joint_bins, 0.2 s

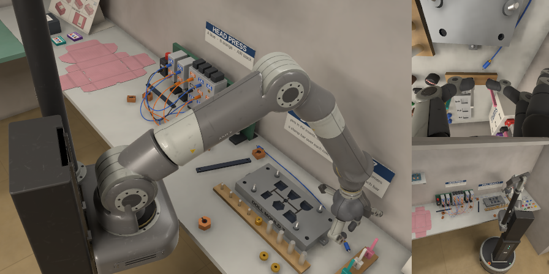R joints 1 53 -4 90 -20 32 -21, 704 -90 94, 16 -16 -97, 93 34 10, 21, tips 0 -24 158, 30 124 157, 0 21 160, -30 125 157. Torso joints 867. Base. Camera -22 -604 1107, 30 69 -66, 94 -35 6

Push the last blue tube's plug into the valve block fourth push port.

124 136 123 117 130 137 137 36 128 128 128 128 128 128 128 128 128 128 128 128 128 128 128 128
